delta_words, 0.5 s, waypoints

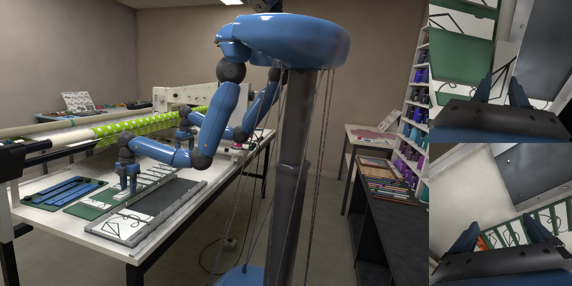R -147 425 1411, 0 100 0, -61 0 -79, 94. L -351 501 1058, 0 100 0, 92 0 -38, 38. Base. Camera 1422, 1 25 97, 100 -5 0

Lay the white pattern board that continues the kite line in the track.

R right 0 L right 54 down 2 near 46 cw 56 close 8 B500500500
